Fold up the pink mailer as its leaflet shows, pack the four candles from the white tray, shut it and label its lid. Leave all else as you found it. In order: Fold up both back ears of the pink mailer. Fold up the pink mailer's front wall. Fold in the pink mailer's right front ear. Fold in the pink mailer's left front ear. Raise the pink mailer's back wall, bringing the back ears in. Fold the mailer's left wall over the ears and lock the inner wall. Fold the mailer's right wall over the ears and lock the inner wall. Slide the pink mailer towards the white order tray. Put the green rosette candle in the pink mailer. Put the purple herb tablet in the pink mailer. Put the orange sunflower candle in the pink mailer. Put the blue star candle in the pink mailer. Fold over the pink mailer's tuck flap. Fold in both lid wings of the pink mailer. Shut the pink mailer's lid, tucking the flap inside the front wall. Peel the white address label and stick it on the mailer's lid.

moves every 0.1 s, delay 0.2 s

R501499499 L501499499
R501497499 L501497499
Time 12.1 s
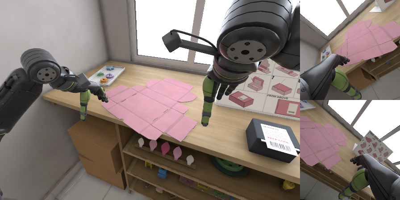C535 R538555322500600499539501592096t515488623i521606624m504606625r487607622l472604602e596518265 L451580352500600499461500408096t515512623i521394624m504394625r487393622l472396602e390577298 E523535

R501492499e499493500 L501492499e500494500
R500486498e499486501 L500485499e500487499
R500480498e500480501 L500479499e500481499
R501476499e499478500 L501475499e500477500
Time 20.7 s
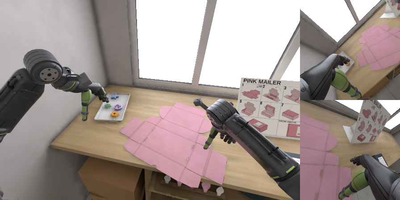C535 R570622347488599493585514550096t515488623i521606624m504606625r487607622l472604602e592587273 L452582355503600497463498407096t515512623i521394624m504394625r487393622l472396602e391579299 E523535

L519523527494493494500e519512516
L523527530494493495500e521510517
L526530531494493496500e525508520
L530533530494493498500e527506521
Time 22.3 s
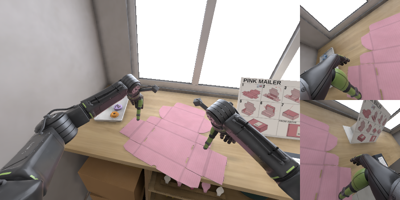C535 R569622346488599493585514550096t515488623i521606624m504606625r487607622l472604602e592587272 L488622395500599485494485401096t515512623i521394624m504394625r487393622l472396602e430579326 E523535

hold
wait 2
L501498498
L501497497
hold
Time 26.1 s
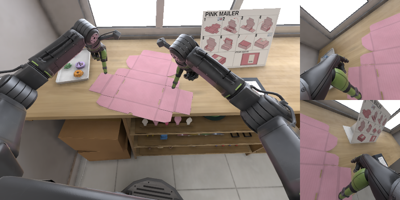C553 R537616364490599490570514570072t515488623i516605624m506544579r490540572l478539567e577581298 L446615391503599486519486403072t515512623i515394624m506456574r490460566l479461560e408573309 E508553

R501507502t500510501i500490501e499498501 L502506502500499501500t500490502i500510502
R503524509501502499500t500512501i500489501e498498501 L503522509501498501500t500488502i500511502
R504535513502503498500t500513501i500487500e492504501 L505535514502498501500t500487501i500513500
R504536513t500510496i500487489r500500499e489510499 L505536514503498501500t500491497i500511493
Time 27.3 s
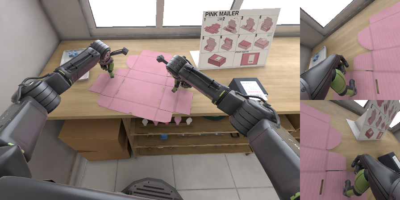C553 R539639372492599492572511568027t516517607i516575607m506544575r490540566l479539560e571585298 L448638400502599489523489403026t516481606i516425607m506456574r490460566l479461560e420580311 E508553

R500505501t501503499i501496499m500500499r500500499l500500499 L503504501501500500500
R499509503t501499500i500502501m500500501r500500501l500499501 L504508502
R499509503501501500500t500499500m500500501 L504509502
R499507502l500500501 L503507501
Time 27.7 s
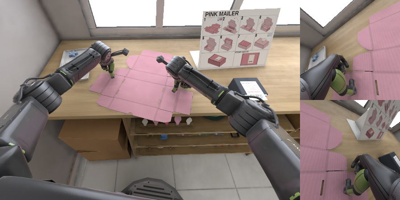C553 R538641373492599492572511568022t517521606i517572607m506544573r490540566l479539559e570585298 L449640401502599490523490403025t516480606i516426607m506456574r490460566l479461559e421581312 E508553

L502504499
R500501499
L500500499
Ri499501501 L501500499
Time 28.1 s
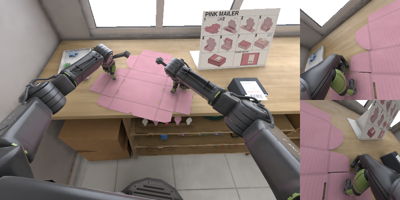C553 R538643374493600493573510567024t516520606i517574607m506544574r490540566l478539560e568586298 L450642401502599490523490403024t516480606i516426607m506456574r490460566l479461559e423582312 E508553

L501500499
L501501499i500499501
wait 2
R499500499i499502501 L502500498
R497500500499499501500 L505500497i499498502
R495500501 L507500497
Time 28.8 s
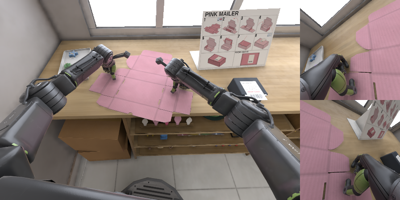C553 R538643375493600494573510568024t516520606i516574607m506544574r490540566l478539560e568586298 L450643402502600491523490403024t516480606i517427607m506456574r490460566l479461559e423582312 E508553

R494500501 L508501496499501499500
R497500499499498500500 L509501491499499499500
R503499496500495500500i499500502 L511500481499496500500i500499501
R508499493500493501500 L513501472499495500500i500503500
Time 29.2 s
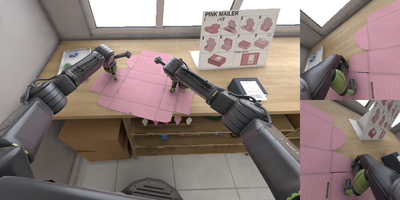C553 R536643375492599493573510568025t516520606i516576607m506544574r490540566l478539560e566585299 L452642401503600490523490403025t516480606i516424608m506456574r490460566l479461559e423583312 E508553

R510500491499492501500i500498501 L514501469499494500500i501505500
R510500491499492501500i500497500 L514500468499494500500i501507499
R509500491500492501500 L513500469499494499500i501508499
R508499491500492501500i500495499 L513500470499494499500i501509498
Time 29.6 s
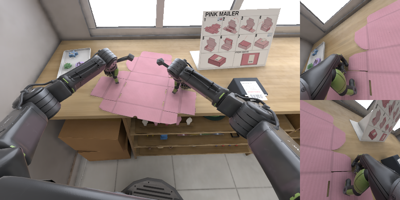C553 R540642373493599492566510574026t516520606i516578609m506544574r490540566l478539560e575587296 L455642390503600491533490406028t516481606i515420609m506456574r490460566l479461559e416586307 E508553

R508499492499492501500 L514499470499494499500i501509498
R508499492499492501500i501494498 L515499469499494499500i501509498
R508499491500491501500 L514499470499494500500i502509498
R507499491500491501500i501493498 L514499470500495500500
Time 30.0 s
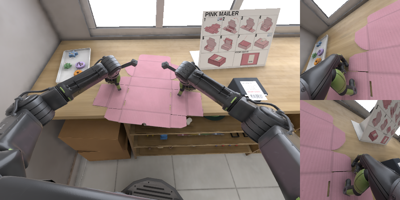C553 R545642370494599491558511581026t516519606i516578609m506544574r490540566l478539560e583588293 L459642378505599491543490410026t516481606i516422609m506456574r490460566l479461559e413589303 E508553

R507498492500491501500i501493498 L514498470500495499500i501508497
R505498493500493501500i501492498 L513498475499495499500
L509498487i501507497
Ri501493497
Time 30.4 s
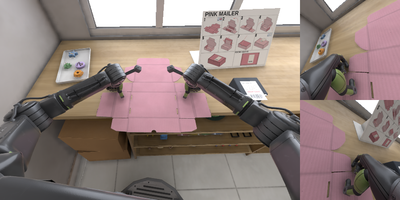C553 R550642367495599490549511586026t516519606i516576608m506544574r490540566l478539560e589588289 L462642366505599491552490415025t516480606i516426608m506456574r490460566l479461559e412593300 E508553

R495499499500498500500i501493497
hold
Li501506498
R494495498 L506495499501502499500
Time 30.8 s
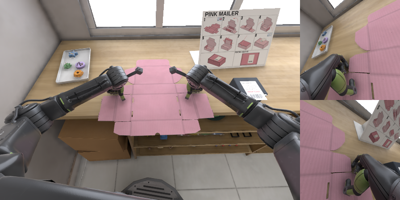C553 R551642366496599490548511587025t516520606i516575608m506544574r490540566l478539560e590588289 L463642364505599491553489416024t516480606i516426607m506456574r490460566l479461559e412593300 E508553

R492488498500497501500 L507487499501504500500
R490481498500495502500 L509481499501507500500
R489479498501492502500i501493497 L512479498501510500500i501506498
R487481498500488501500 L514480498500513500500
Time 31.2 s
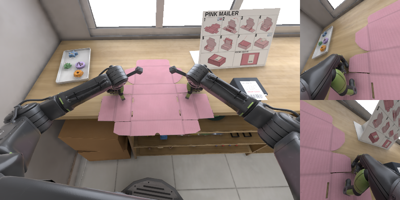C553 R551640366496599490547511588025t516520606i516575608m506544574r490540566l478539560e591587289 L463639364504600491551490415024t516480606i516426608m506456574r490460566l479461559e411591301 E508553

R485484497499485501500 L515482498500515499500
R484486496499483501500i501493499 L516486497500517499500
R486488496500481500500 L515488497499519500500i501504500
R485491496499481500500i500496501 L516490497499519500500i500503500e497491504
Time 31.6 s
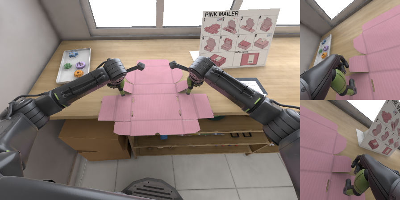C553 R547631366496599490532511594023t516520606i517572605m506544574r490540566l478539560e593584290 L466631364503600492536491407023t516480606i517428606m506456574r490460566l479461559e409588302 E508553

R484494496499482500500i500499502 L517493497499518500500i500501501
R482497496499482500500i499501503e499495503 L517496498499518500500
R482501496499483500500i499502503 L518500498499517500500i500499502
R484500499500484500500i499503502 L518503499499517500500i500498502
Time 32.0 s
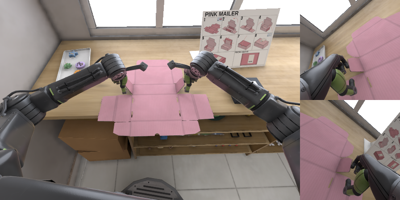C553 R541627366499599489506511599022t516520606i517569606m506544574r490540566l478539560e593582291 L472626364500600491510491401023t516480606i517430605m506456574r490460566l479461559e409585304 E508553

R486503499500483500500 L517503500500517499500i500497502
R487506499500482500500i500503500 L515505500501517500500
R488510499500482500500 L514508500500518500500i499498501
R489512500500482500500i500502499 L513510501500518500500i499498500
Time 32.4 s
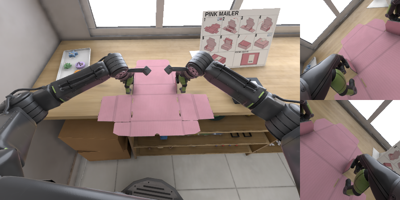C553 R535629365502599489481511597024t516520606i516572609m506544574r490540566l478539560e591581292 L480628364498600491485490402024t516480606i517427608m506456574r490460566l479461559e411585305 E508553

R490513500500483500500 L512512502500517500500
R490514500500484500500i500501500 L511514501500516500500i500499499
R490517500500486500500i500501500 L510516501500514499500
R492515500500489500500 L508515500500511499500
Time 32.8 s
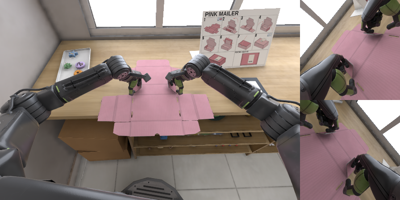C553 R530634366505599490456511589025t516520606i516575608m506544574r490540566l478539560e589583292 L485633365495600491459490409025t516480606i516426608m506456574r490460566l479461559e413586305 E508553

R496507499 L504508500501506500500
L501501499
hold
hold
